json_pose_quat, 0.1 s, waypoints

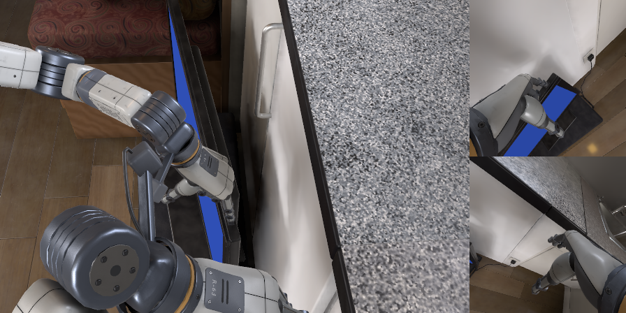R 518 -115 964, 0 0 -100, 100 0 0, 96, tips 15 -12 123, 21 106 124, 4 106 125, -13 107 122, -28 104 102. L 460 149 740, -24 3 -97, -97 10 24, 70, tips 15 12 123, 21 -106 124, 5 -40 64, -9 -37 59, -21 -36 56. Camera 504 -268 1471, 2 58 -81, 100 1 3
{"right": {"position": [0.518, -0.115, 0.964], "rotation": [0.000, -0.707, -0.707, 0.000], "gripper": 0.096, "thumb": [0.015, -0.012, 0.123], "index": [0.021, 0.106, 0.124], "middle": [0.004, 0.106, 0.125], "ring": [-0.013, 0.107, 0.122], "little": [-0.028, 0.104, 0.102]}, "left": {"position": [0.460, 0.149, 0.740], "rotation": [0.077, 0.664, -0.737, -0.093], "gripper": 0.070, "thumb": [0.015, 0.012, 0.123], "index": [0.021, -0.106, 0.124], "middle": [0.005, -0.040, 0.064], "ring": [-0.009, -0.037, 0.059], "little": [-0.021, -0.036, 0.056]}}

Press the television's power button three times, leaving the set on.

{"left": {"position": [0.461, 0.149, 0.735], "little": [-0.020, -0.037, 0.055]}}
